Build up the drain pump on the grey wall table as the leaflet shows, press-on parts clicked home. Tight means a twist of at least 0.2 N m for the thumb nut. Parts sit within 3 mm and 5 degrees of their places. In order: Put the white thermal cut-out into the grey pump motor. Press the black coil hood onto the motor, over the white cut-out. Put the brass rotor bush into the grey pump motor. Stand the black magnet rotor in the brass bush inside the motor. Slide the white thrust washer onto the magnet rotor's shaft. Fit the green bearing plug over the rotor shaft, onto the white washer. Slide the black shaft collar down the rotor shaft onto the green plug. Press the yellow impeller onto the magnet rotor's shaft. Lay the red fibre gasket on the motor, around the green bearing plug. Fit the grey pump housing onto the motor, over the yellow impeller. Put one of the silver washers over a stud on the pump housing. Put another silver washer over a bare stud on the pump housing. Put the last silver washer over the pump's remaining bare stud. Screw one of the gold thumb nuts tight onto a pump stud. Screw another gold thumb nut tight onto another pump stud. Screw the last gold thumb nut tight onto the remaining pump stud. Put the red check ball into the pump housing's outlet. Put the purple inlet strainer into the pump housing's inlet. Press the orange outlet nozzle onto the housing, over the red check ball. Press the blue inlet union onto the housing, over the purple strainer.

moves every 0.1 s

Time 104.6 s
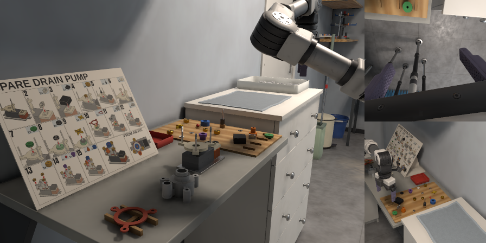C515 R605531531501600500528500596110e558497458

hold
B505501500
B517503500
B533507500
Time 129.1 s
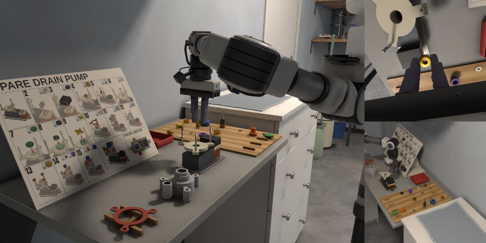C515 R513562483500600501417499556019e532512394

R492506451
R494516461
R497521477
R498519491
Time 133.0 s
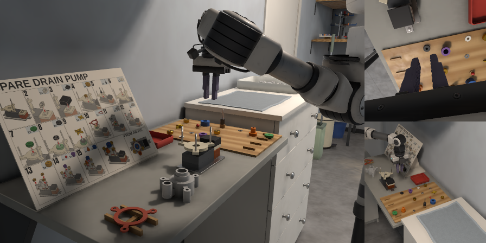C515 R525548507500600500417500556018e525500415

R517506554e482506555
R517507553e490498554
R518506553e494497554
R518507554
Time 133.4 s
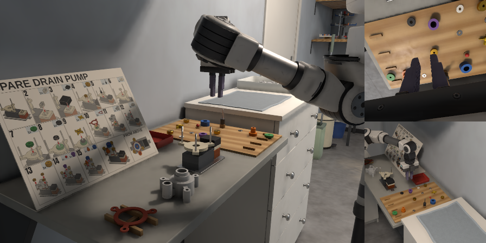C515 R532550530500600499417500556018e520501438

R517507554e497509556
R517508553e498517557
R517511553e502516555
R516518548
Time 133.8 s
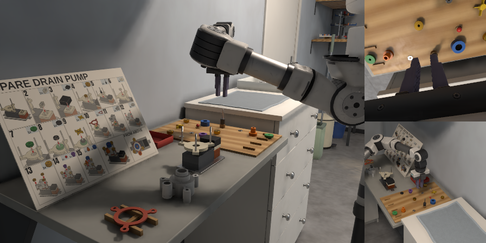C515 R538554549500600499417500555018e519506462

R513525540
R508528527
R504525513
R501517503
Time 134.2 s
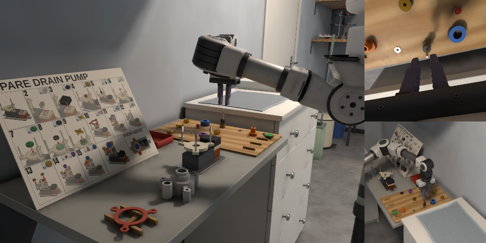C515 R542564562500600499417500555018e521511474

hold
hold
R499500500
hold
R499502501
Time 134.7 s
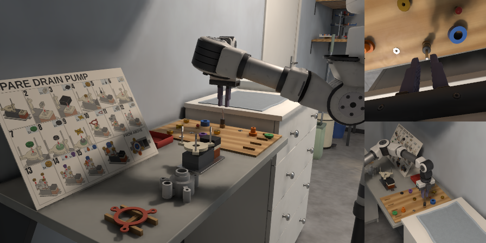C515 R542566562500600500417500555018e521512474

R499507502
R500512503
R500516502
R500515501
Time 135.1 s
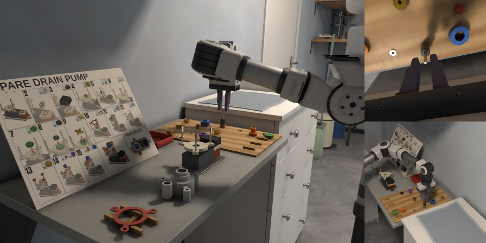C515 R542571563500600500417500556018e521514475

R499512500
R500508500
hold
hold
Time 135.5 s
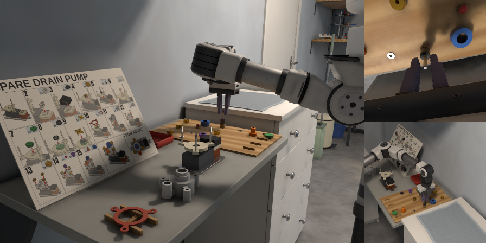C515 R542574563500600500417500555018e520516475

R500499500500500500482
hold
hold
hold
hold
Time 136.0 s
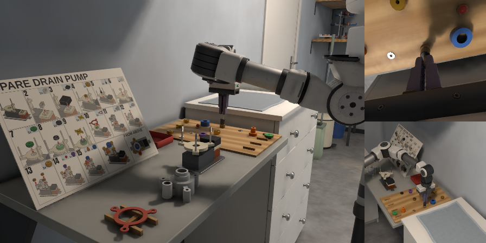C515 R542574563500600500417500555004e520516475

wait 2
R500496500
R500490500
R499483498
R498478494
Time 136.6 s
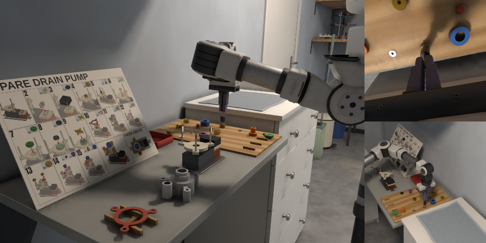C515 R542571563500600500417500556004e521514475

R493474481
R489472468
R485477455
R484485449
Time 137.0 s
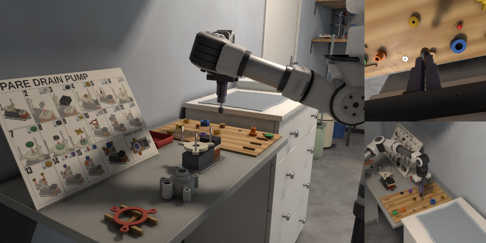C515 R538560550499600500417499556004e519508462

R483491447
R483492446
R482493446
R482493446
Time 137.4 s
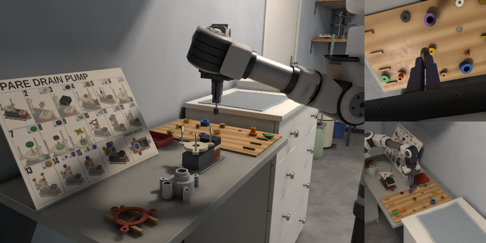C515 R531556528499600501417499556004e517507439

R482493446
R482493446
R482493446
R482493446
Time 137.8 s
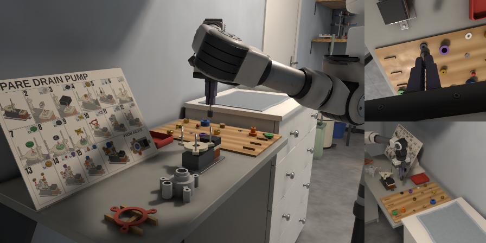C515 R523553505500600501417499556004e521509416

R482493446499500500500
R483494446e524502453
R483495446e530496453
R483499447e531499456
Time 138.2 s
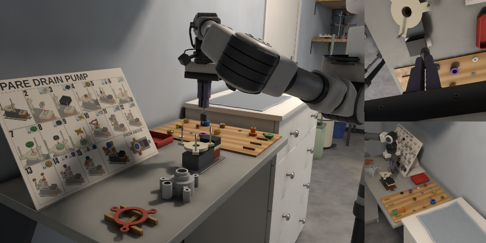C515 R516550482500600500417499556004e532511395

R484509453e526508463
R487519462e525503470
R492522477e518499482
R497518490
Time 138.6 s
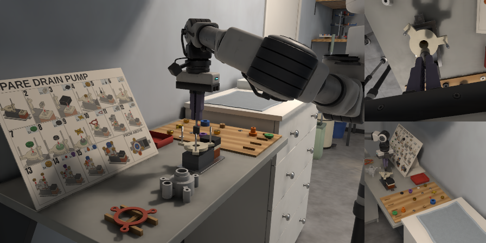C515 R511556466500600500417500556004e542512382

R499511499
hold
hold
hold
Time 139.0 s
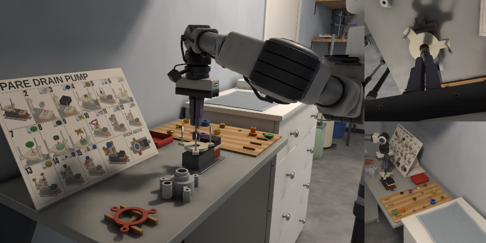C515 R511559466500600500417500556004e542513382

hold
R501502499
R501505499
R501505499
R500504500
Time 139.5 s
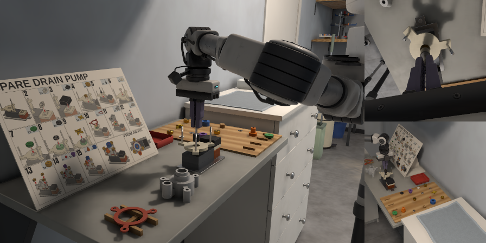C515 R511561466500600500417500556004e542514382

R500504500
R500505500
R500508500
R500512500
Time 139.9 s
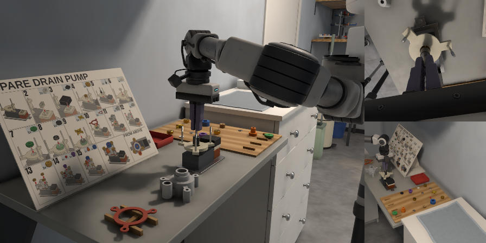C515 R511563466500600500417500556004e542515381

R500515500
R500515500
R501514500
R501513500
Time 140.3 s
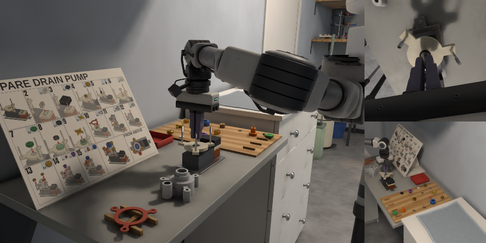C515 R511569466500600500417500556004e541517381

R500510500
R500505500
R500501500
hold
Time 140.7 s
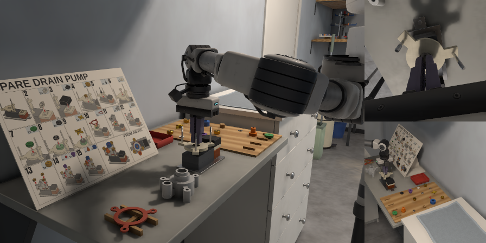C515 R511572466499600500417500556004e541519381

hold
R500501500500500499510
hold
hold
R500501500
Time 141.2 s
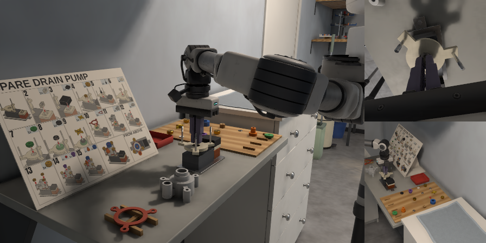C515 R511572466500600500417500556005e541519381

hold
hold
R500496500
R500489500
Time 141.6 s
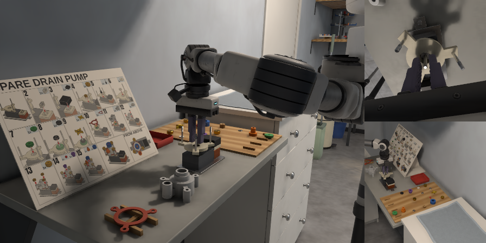C515 R511571466500600500417500556014e541519381

R499478503500500500511
R498468509
R497468522
R494479539
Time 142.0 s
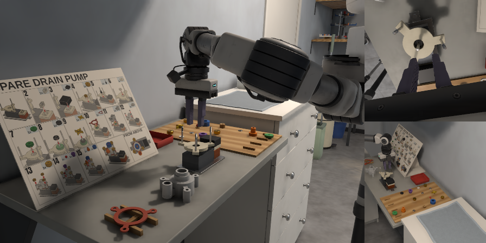C515 R510559472500600500417500555025e539513385

R492493550
R491502554
R491506555
R492508555
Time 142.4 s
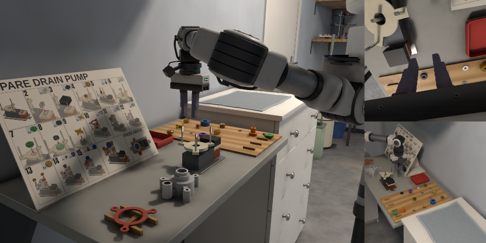C515 R506560495501600499417501556025e526509404

R492509555
R491510554
R491514553
R491520551501500501500
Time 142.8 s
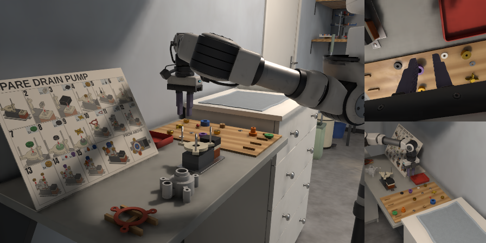C515 R503565517501600499417501555025e518510426

R492526545
R495533535
R496533522
R498527510
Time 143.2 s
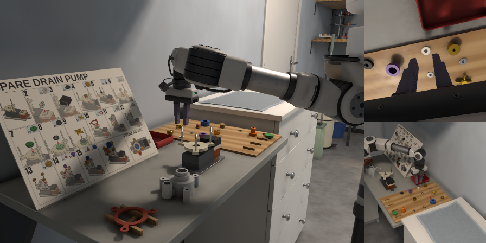C515 R501577530500600499417501555025e515516441

R499517502
hold
R500502500
hold
hold
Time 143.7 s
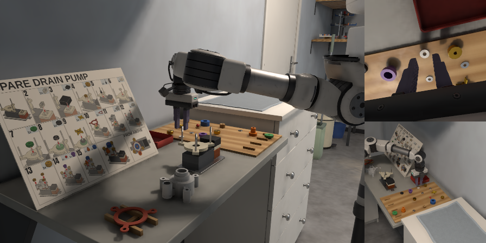C515 R501580530500600500417500555025e514519441

R500504500
R501509499
R501515499
R500517500
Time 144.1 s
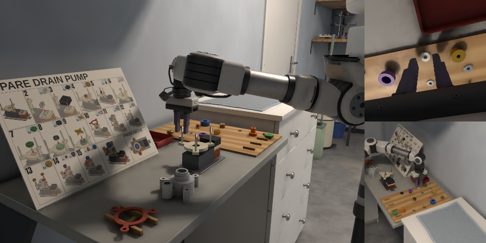C515 R501585530500600500417500555025e514520441

R500514500
R500509500
R500505500
R500502500
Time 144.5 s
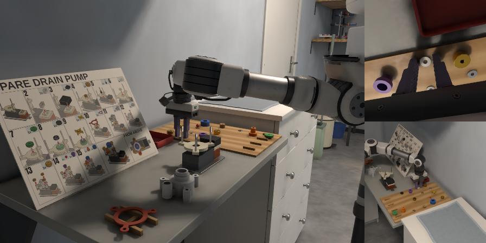C515 R501588530500600500417500555025e513522441

hold
R500500500500500500484
hold
hold
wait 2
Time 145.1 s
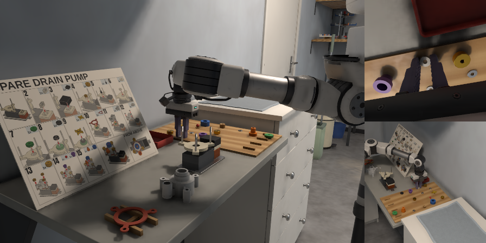C515 R501588530500600500417500555018e513522441

hold
R500499500
R500493499
R500484498
R501474491
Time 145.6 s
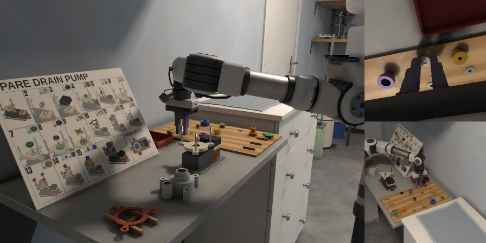C515 R501584530500600500417500556018e514521440

R503466483
R504465470
R506468461500500500500
R507473454
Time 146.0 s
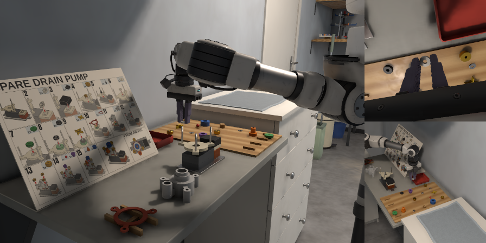C515 R503571519499600500417499556018e517513429

R508478451
R508482450
R508484449
R508484449
